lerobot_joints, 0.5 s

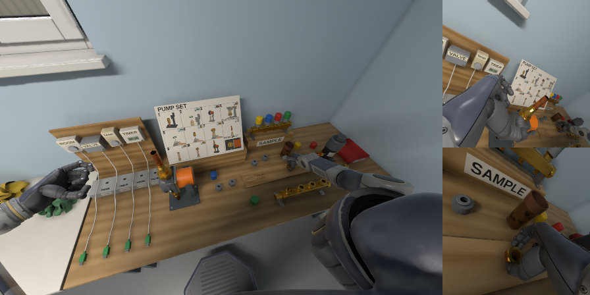R joints 69 62 -117 45 61 -17 34, 500 -559 27, 0 -1 -100, 88 -47 0, 33, tips 15 21 125, 24 69 125, 7 69 126, -10 40 66, -21 39 60. L joints 90 31 -48 101 99 -88 21, 414 289 401, 8 -95 -30, -100 -9 0, 30, tips 16 -16 107, 16 -78 107, 6 -44 74, -10 -40 66, -22 -39 59. Torso joints 780. Base. Head -14 49. Camera 109 -20 788, 64 -16 -75, -25 -97 0
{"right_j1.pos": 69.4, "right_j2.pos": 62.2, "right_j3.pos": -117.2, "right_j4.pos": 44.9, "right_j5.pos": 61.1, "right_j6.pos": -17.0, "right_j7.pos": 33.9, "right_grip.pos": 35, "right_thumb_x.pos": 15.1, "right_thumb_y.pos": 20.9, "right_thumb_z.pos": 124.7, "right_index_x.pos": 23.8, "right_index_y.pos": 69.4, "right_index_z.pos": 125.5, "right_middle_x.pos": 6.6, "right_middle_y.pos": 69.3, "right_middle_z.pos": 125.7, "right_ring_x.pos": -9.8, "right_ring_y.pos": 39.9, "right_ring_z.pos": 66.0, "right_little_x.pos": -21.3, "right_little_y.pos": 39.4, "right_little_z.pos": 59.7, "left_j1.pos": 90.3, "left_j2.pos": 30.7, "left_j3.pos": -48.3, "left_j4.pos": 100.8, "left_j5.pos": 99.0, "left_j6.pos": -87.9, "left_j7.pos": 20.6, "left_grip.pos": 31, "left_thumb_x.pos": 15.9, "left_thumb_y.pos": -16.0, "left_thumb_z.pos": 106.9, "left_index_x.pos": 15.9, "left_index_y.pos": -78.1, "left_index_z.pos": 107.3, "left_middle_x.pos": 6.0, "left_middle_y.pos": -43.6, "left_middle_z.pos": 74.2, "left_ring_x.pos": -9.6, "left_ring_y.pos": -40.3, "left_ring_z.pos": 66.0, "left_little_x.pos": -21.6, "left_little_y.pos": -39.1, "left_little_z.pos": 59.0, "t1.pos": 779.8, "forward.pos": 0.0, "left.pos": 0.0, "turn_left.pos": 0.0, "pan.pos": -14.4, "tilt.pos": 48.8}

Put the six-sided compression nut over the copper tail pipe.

{"right_j1.pos": 69.4, "right_j2.pos": 62.2, "right_j3.pos": -117.2, "right_j4.pos": 44.9, "right_j5.pos": 61.1, "right_j6.pos": -17.0, "right_j7.pos": 33.9, "right_grip.pos": 17, "right_thumb_x.pos": 17.1, "right_thumb_y.pos": 44.4, "right_thumb_z.pos": 118.2, "right_index_x.pos": 22.7, "right_index_y.pos": 59.4, "right_index_z.pos": 122.5, "right_middle_x.pos": 5.5, "right_middle_y.pos": 58.1, "right_middle_z.pos": 121.2, "right_ring_x.pos": -9.8, "right_ring_y.pos": 40.3, "right_ring_z.pos": 61.9, "right_little_x.pos": -20.3, "right_little_y.pos": 39.4, "right_little_z.pos": 56.3, "left_j1.pos": 90.3, "left_j2.pos": 30.7, "left_j3.pos": -48.3, "left_j4.pos": 100.8, "left_j5.pos": 99.0, "left_j6.pos": -87.9, "left_j7.pos": 20.6, "left_grip.pos": 31, "left_thumb_x.pos": 15.9, "left_thumb_y.pos": -15.8, "left_thumb_z.pos": 107.0, "left_index_x.pos": 15.8, "left_index_y.pos": -78.2, "left_index_z.pos": 107.2, "left_middle_x.pos": 6.0, "left_middle_y.pos": -43.7, "left_middle_z.pos": 74.3, "left_ring_x.pos": -9.6, "left_ring_y.pos": -40.3, "left_ring_z.pos": 66.1, "left_little_x.pos": -21.3, "left_little_y.pos": -39.2, "left_little_z.pos": 58.6, "t1.pos": 779.8, "forward.pos": 0.0, "left.pos": -0.1, "turn_left.pos": 0.0, "pan.pos": -14.3, "tilt.pos": 48.8}
